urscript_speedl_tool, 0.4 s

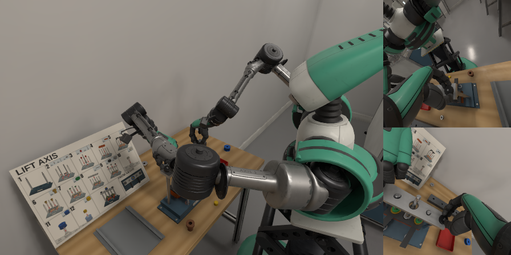R 35 511 729, -2 100 1, -74 -2 68, 8, tips 6 37 122, 23 58 124, 6 62 125, -10 43 56, -22 42 51. L -82 518 586, 0 100 2, -98 0 22, 19, tips 13 -31 123, 23 -64 124, 5 -65 125, -10 -43 56, -22 -42 51. Base. Camera 1498, 1 51 86, 100 -1 0

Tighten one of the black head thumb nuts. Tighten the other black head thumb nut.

speedl(in_tool([-0.002, 0.000, 0.007, 0.01, -0.01, -0.07]), a=5) # right
rq_move(255) # right
set_thumb([-0.002, -0.019, 0.008]) # right
set_index([0.001, 0.008, 0.001]) # right
set_middle([0.000, 0.010, 0.005]) # right
set_ring([0.000, -0.002, 0.004]) # right
set_little([0.000, 0.000, 0.000]) # right
speedl(in_tool([-0.001, -0.002, 0.001, 0.00, 0.00, -0.07]), a=5) # left
rq_move(244) # left
set_thumb([-0.003, 0.042, 0.020]) # left
set_index([0.002, -0.019, 0.005]) # left
set_middle([0.000, -0.018, 0.009]) # left
set_ring([0.000, 0.000, 0.000]) # left
set_little([0.000, 0.000, 0.000]) # left
set_base([0.000, 0.000, 0.000])
